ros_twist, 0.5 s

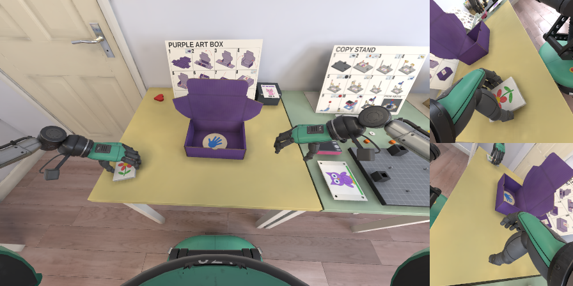R 417 -267 851, 0 2 -100, 36 93 2, 80, tips 15 -1 124, 21 94 125, 4 94 125, -12 95 122, -28 96 107. L 402 342 775, 2 -1 -100, -22 98 -2, 71, tips 15 0 124, 21 -86 125, 4 -87 125, -13 -87 122, -28 -86 109. Base. Head 0 45. Camera 137 0 1280, 61 0 -79, 0 -100 0

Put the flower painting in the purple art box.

right_twist: {linear: {x: 0.000, y: 0.000, z: 0.000}, angular: {x: 0.00, y: 0.00, z: 0.00}}
right_gripper: {position: 0.080}
right_thumb: {thumb_x: 0.000, thumb_y: 0.000, thumb_z: 0.000}
right_index: {index_x: 0.000, index_y: 0.000, index_z: 0.000}
right_middle: {middle_x: 0.000, middle_y: 0.000, middle_z: 0.000}
right_ring: {ring_x: 0.000, ring_y: 0.000, ring_z: 0.000}
right_little: {little_x: 0.000, little_y: 0.000, little_z: 0.000}
left_twist: {linear: {x: -0.002, y: 0.000, z: 0.059}, angular: {x: 0.00, y: 0.00, z: 0.00}}
left_gripper: {position: 0.057}
left_thumb: {thumb_x: 0.000, thumb_y: 0.000, thumb_z: 0.000}
left_index: {index_x: 0.000, index_y: 0.000, index_z: 0.000}
left_middle: {middle_x: 0.000, middle_y: 0.000, middle_z: 0.000}
left_ring: {ring_x: 0.000, ring_y: 0.000, ring_z: 0.000}
left_little: {little_x: 0.000, little_y: 0.007, little_z: 0.000}
cmd_vel: {linear: {x: 0.000, y: 0.000}, angular: {z: 0.000}}
head: {pan: 0.00, tilt: 0.00}
